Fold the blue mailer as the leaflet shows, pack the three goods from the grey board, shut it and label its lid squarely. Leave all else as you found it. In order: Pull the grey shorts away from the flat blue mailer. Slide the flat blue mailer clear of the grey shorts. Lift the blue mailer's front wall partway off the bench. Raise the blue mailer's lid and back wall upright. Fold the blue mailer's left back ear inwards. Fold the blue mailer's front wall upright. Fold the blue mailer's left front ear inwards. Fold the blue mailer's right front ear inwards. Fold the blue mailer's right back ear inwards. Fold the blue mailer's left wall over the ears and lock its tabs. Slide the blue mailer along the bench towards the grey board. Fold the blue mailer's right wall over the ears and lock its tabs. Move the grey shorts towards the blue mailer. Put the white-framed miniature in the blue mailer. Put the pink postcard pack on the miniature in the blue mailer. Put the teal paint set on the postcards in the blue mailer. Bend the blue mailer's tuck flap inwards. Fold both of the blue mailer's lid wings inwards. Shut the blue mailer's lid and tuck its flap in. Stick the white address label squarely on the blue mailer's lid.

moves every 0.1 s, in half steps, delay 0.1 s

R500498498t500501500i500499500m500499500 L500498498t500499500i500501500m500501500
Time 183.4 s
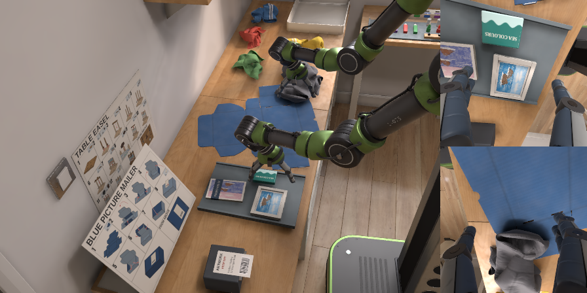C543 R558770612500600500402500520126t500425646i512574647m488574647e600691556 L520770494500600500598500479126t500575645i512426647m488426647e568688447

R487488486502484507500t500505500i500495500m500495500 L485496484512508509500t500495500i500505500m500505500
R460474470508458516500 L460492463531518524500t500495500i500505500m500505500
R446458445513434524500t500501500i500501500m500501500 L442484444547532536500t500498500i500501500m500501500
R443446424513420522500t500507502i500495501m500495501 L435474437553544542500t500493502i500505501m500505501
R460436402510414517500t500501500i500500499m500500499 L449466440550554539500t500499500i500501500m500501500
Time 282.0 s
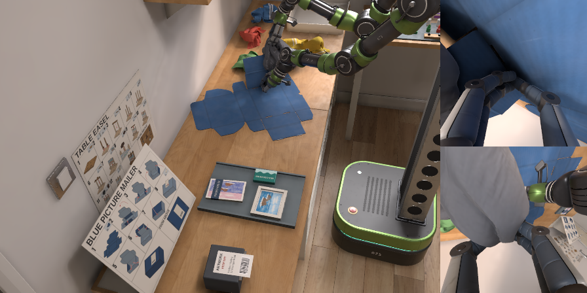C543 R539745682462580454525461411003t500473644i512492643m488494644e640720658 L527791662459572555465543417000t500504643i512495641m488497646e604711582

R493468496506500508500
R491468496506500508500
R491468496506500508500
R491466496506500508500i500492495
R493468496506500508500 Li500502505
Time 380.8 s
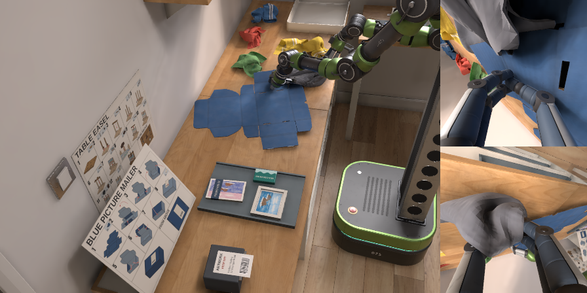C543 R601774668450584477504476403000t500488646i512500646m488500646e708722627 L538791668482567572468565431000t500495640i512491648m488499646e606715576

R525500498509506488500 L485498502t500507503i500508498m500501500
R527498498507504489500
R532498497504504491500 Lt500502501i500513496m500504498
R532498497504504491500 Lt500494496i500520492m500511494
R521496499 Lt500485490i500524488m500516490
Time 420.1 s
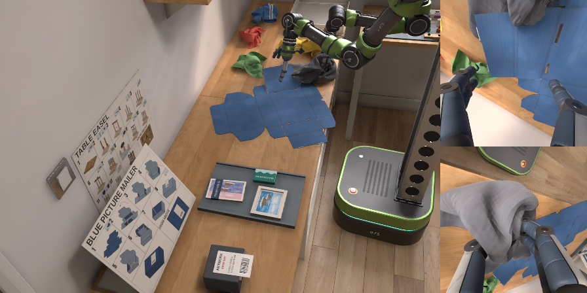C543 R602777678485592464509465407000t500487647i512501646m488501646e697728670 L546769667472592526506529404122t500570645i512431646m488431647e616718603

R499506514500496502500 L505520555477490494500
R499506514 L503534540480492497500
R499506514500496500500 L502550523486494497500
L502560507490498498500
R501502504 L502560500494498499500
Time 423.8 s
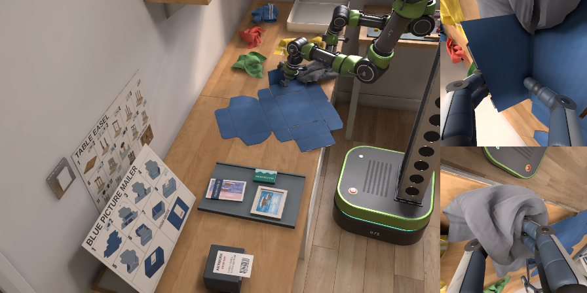C543 R608782687485592463512464407000t500488646i512502646m488501646e702727667 L549785669474573563498565424042t500526644i512466647m488467647e626725587

R481494470500496498500 L506492501467490494500t500534501i500473499m500473499
R479494470 L506492501463490493500t500532499i500477498m500479499
R485496478t500522488i500485492m500484492 L508496502463490493500t500532495i500488498
Rt500516492i500490495m500489495 L506500499465490493500t500529494
Rt500514494i500492496m500491496 L508502500468492494500t500524494
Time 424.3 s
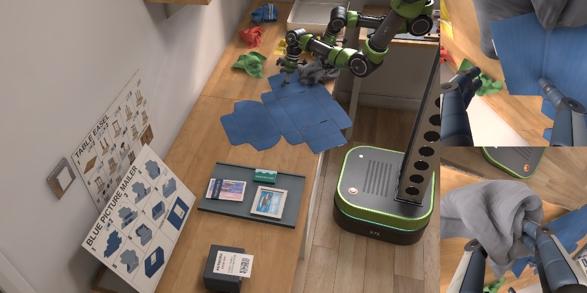C543 R605782682487592463513465407000t500488646i512502646m488501646e699728669 L550782669474585546504548413102t500556647i512436647m488437647e621722595

L506504499470492495500t500517495
L506506501472494495500t500509496i500501500
L506506501473494493500t500504498
L506504501473494493500t500499500
L506502501475494494500t500497501
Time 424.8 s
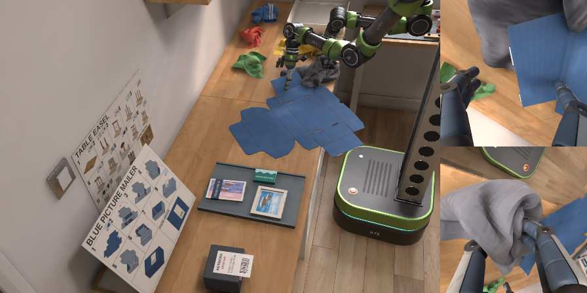C543 R605782681487592463513465407000t500488646i512502646m488501647e699728669 L551784669475594525511528405124t500578641i512436646m488436647e616717605

Lt500492503
Lt500490503
Lt500491503
L502500499t500492502
Lt500494502
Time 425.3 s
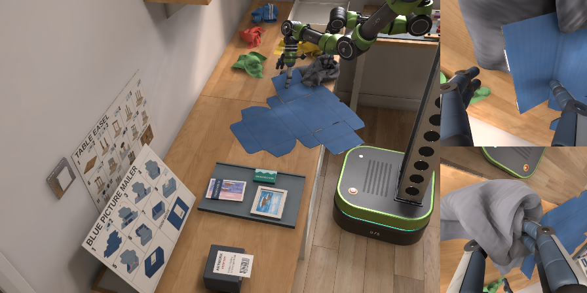C543 R605782681487592463513464407000t500488646i512502646m488501647e699728669 L551784669477596514514517402115t500569644i512436646m488436647e613713611

hold
Lt500497501
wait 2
R500500498
Re500494500 L500500500t500499500e497490503
R500502498e500484500 Le497480505
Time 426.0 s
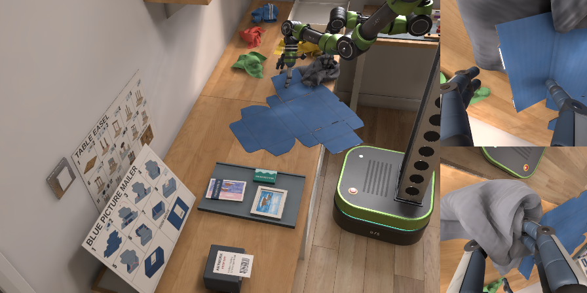C543 R605782681487592463513464407000t500488646i512502646m488501647e699728669 L551784669477596514514517402111t500564646i512436646m488436647e613713611

Re500474500 Le494466509
Re500464500 L500502498e494456509
Re500456500 Lt500499500e491448512
Re498452500 Lt500501500e490442514
Re498452500 L502498499e488438516
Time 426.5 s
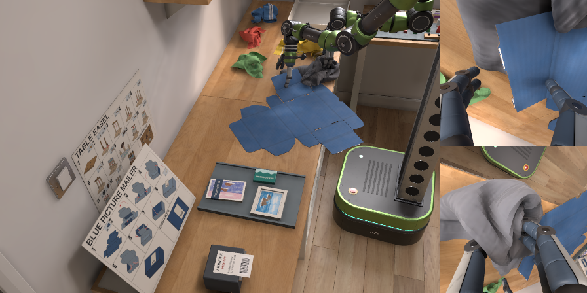C543 R605782681487592463513464407000t500488646i512502646m488501647e699722669 L551785670477596514514517402111t500564646i512436646m488436647e612707612

R502498499e498456501 Le488442516
Re498462500 Le490448516
Le491458512
L500496498
hold
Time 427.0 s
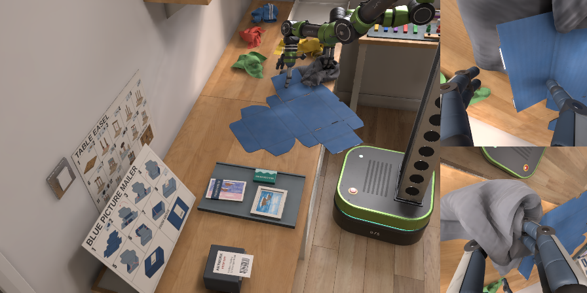C543 R605782681487592463513464407000t500488646i512502646m488501647e699714669 L551785670477596514514517402112t500565646i512436646m488436647e610696615

R500498498 L500498498
Lt500499500
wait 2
L502480499t500502500i500498500m500498499
L503462497500498502500
L508458485498492501500t500502500m500498500
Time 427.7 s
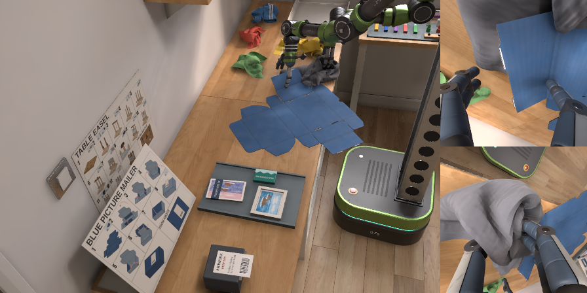C543 R605782681487592463513464407000t500488646i512502646m488501647e699713669 L551784670477596514514517402112t500565645i512436646m488436647e610695615

L514468468496482499500m500499500
L521488449496470499500
L524506436494464499500
L521530448496470499500
L513546466
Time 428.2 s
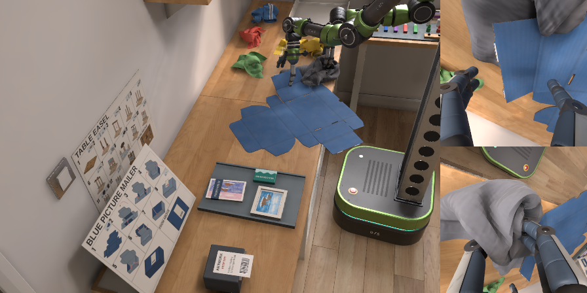C543 R605782681487592463513464407000t500488646i512502646m488501647e699713669 L554779663476597508527515405116t500567645i512434646m488434647e614700609

L506552485498492500500
L501546496
L502538500500498500500
L501532502
L502526500
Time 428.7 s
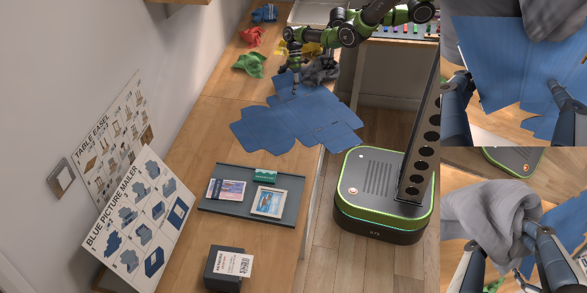C543 R605782681487592463513464407000t500488646i512502646m488501647e698713669 L555788659475597504535513407117t500568645i512434646m488434647e612698610

Lt500497501
hold
Lt500495502
hold
Lt500494502
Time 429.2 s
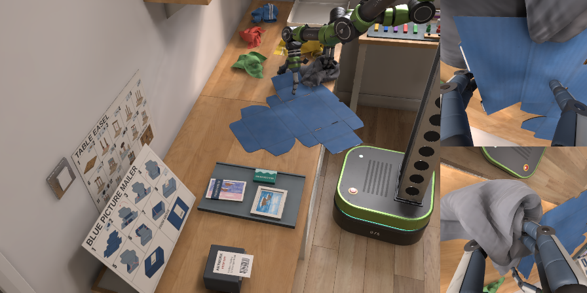C543 R605782681487592463513464407000t500488646i512502646m488501647e698713669 L555789660476597501535510407119t500570644i512434646m488434647e609695614

L506520491512500503500t500487501i500509500m500509500
L507520487516502504500t500484501i500513500m500512500
L508518483523502508500t500484501i500513500m500512500
L511512482532504512500t500482502i500513500m500512500
L511508482540506514500t500481502i500511500m500512500
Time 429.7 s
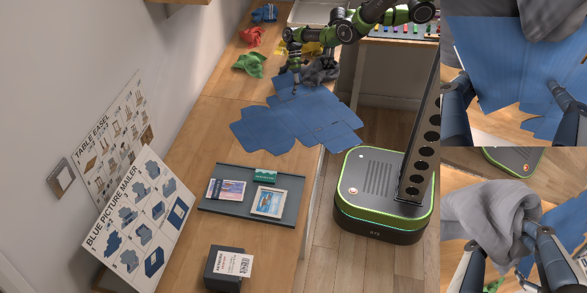C543 R605782681487592463513464407000t500488646i512502646m488501647e698713669 L555789659476597503534511407103t500565643i512446646m488445647e611697611

L513508481543508517500t500481503i500500501m500499500
L513510481545508517500t500489503i500503501m500501500
L513512481545510519500t500486504i500507501m500504501
L511514482547510518500t500485503i500511501m500509501
L511516482547510518500i500509500m500507500
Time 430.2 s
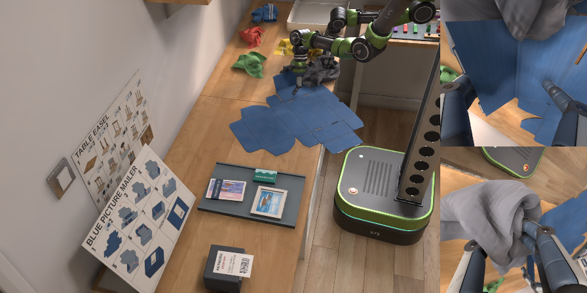C543 R605781681487592463513465407000t500488646i512502646m488501647e698713669 L557786655469592523529532410089t500556644i512450647m488451647e623708594

L510518486547510518500t500485501i500511499m500509499
L507520487545510517500t500486500i500511499m500509499
L507520487539508516500t500488500i500512499m500510499
L507518489534506514500i500510500m500508500
L507516489526504511500i500508500m500507500
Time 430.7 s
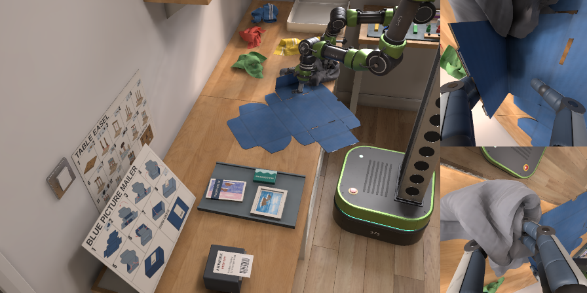C543 R605781681487592463513465407000t500488646i512502646m488501647e698713669 L559785652463580547520556419056t500535643i512462646m488462646e634713579

L506514491t500503502i500506500m500504500
L504514493t500506503i500504500m500502500
L503516495t500508503m500501500
Li500503500
Lt500510503m500501500
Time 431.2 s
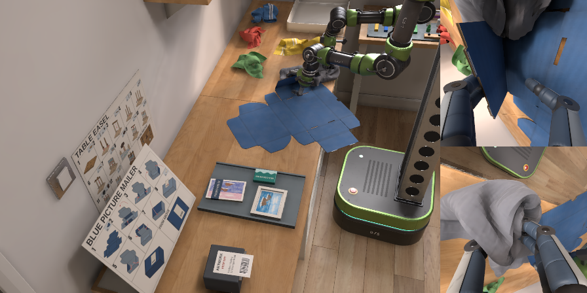C543 R605781681487592463513465407000t500488646i512502646m488501647e698713669 L560786650460574555516564425047t500528643i512463647m488464647e639713574

hold
L502514499t500511502
hold
Lt500512502i500504499
Lt500512503
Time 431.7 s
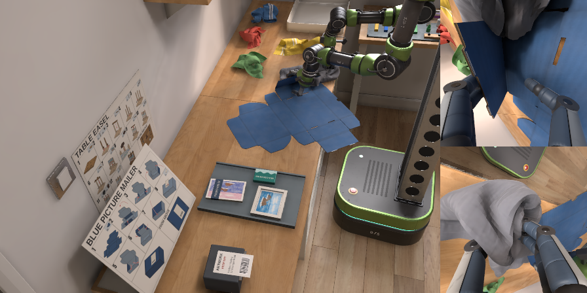C543 R605781681487592463513465407000t500488646i512502646m488501647e698713669 L560786650460573555516565425048t500527643i512462647m488463647e639713574

hold
R503502503500494500500 L502514499502502500500t500509502i500507499m500504499
R512504511500476500500 L505518497502506500500t500501501i500513498m500510498
R522506520500464500500 L505520497502508500500t500493499i500519497m500517497
R530504522500468500500 L505522495t500489498i500522496m500520496
R532504520t500516493i500490495m500489495 L504520493i500520496
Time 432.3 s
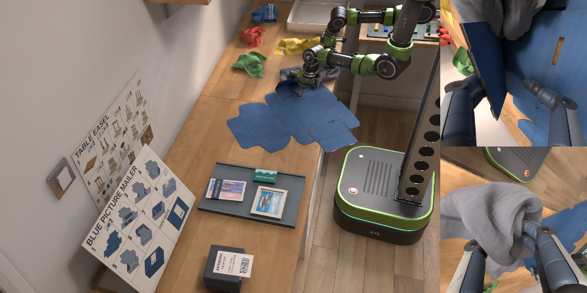C543 R607782683492592461525464410000t500488646i512502646m488501647e699713669 L560787650461573557513565426037t500522642i512467646m488469646e639713574

R531502516t500518492i500488495m500488494 L507518487t500489497i500524495m500520496
R528504513t500520490i500486493m500486493 L508514485t500491498i500522495m500518496
R524506510502500500500t500522489i500485492m500484492 L506514485t500493499i500520495m500515496
R518506509t500525487i500483491m500482491 L504512484t500495499i500517495m500511497
R515506506t500526486i500482490m500481490 L503512486t500495500i500515496m500508498
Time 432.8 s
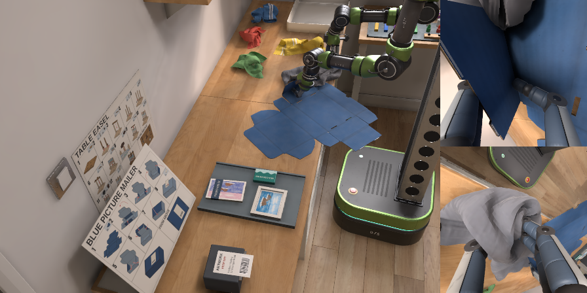C543 R612783686493592461530464411000t500488646i512502646m488501647e702712667 L560789649462572558513566426000t500506637i512486643m488491642e640713573

R511504505 L503512486i500515496m500507499
R510506502 L505512487t500495499i500516495m500508498
R510506502 L506514485t500494498i500518494m500510497
R510506502 L506514485i500519493
L504514484
